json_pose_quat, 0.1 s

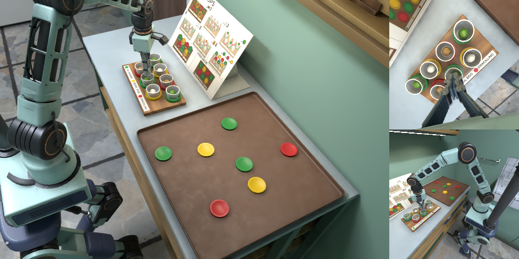R 443 311 90, 1 0 -100, -57 -82 0, 0. Base. Camera 135 -652 918, 31 57 -76, 89 -45 4
{"arm": {"position": [0.443, 0.311, 0.090], "rotation": [0.000, -0.954, 0.300, -0.003], "gripper": 0.000}, "base": [0.000, 0.000, 0.000]}

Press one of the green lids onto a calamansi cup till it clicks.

{"arm": {"position": [0.443, 0.312, 0.095], "rotation": [0.000, -0.954, 0.299, -0.003]}}
